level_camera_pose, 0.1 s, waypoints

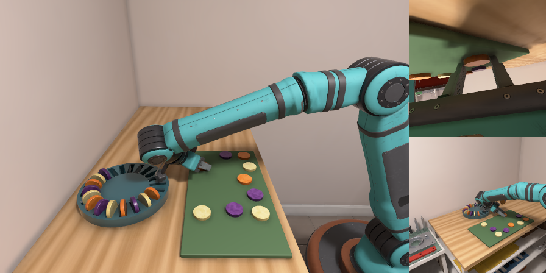R -5 427 644, 53 63 57, -73 0 68, 45. Base. Camera 455, 1 45 89, 100 -1 0
R499607411553563557427500568045 B500500500

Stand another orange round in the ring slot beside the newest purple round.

R499607411553563557427500568038
